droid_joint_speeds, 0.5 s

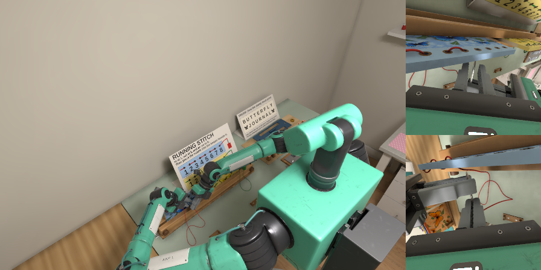R joints 58 15 -86 91 -109 49 -111, 515 148 140, 0 61 -79, 4 -79 -61, 2. L joints 52 49 -75 98 95 -54 35, 553 155 140, 0 -62 -78, 0 -78 62, 18. Torso joints 787. Base. Camera -138 554 1279, 60 -45 -66, -63 -77 -5

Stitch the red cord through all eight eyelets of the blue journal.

[0.00, 0.00, 0.01, -0.01, 0.02, 0.00, 0.01, 1.00, 0.07, 0.09, -0.01, 0.05, 0.09, -0.04, -0.02, 0.84, -0.001, 0.000, 0.000, 0.000]
